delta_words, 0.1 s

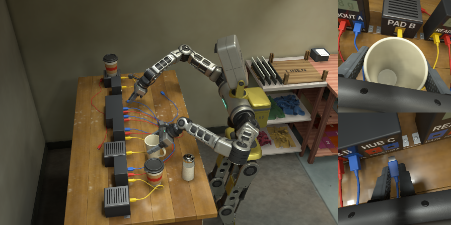R -225 1269 1748, -58 81 -7, -12 0 99, 15. L -90 1212 1302, -79 61 -2, -2 0 100, 88. Base. Camera 2411, 0 61 79, 100 0 0

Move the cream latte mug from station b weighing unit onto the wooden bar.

R right 0 close 15 L right 0 tipaway 0 open 18
